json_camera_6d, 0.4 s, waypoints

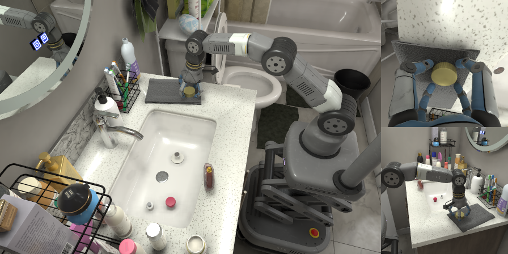R -5 -150 1033, -12 60 79, -64 56 -52, 60, tips 0 -37 123, 36 0 123, 0 37 123, -36 0 123. Camera 898, -3 -63 -78
{"arm": {"position": [-0.005, -0.150, 1.033], "rotation": [0.757, 0.573, -0.314, -0.642, 0.560, -0.524], "gripper": 0.060, "thumb": [0.000, -0.037, 0.123], "index": [0.036, 0.000, 0.123], "middle": [0.000, 0.037, 0.123], "ring": [-0.036, 0.000, 0.123]}}

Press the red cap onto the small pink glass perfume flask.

{"arm": {"position": [-0.005, -0.151, 1.032], "rotation": [0.757, 0.573, -0.314, -0.642, 0.560, -0.524], "gripper": 0.060, "thumb": [0.000, -0.037, 0.123], "index": [0.037, 0.000, 0.123], "middle": [0.000, 0.037, 0.123], "ring": [-0.037, 0.000, 0.123]}}
